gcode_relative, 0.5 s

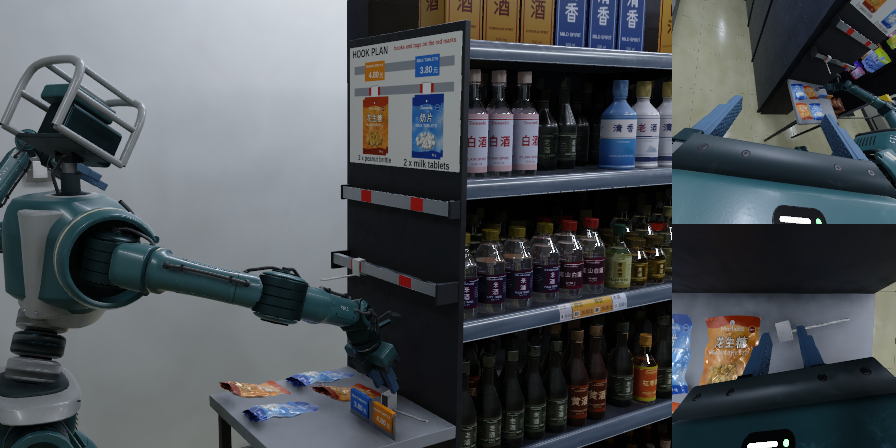R 631 -243 62, 49 13 -86, 25 -97 0, 35. L 184 466 484, 76 -43 -49, -32 -90 29, 110. Base. Camera -232 -1504 649, 50 85 -15, 86 -50 0

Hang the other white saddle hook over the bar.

T1 G91 G1 X9.1 Y2.8 Z-18.0
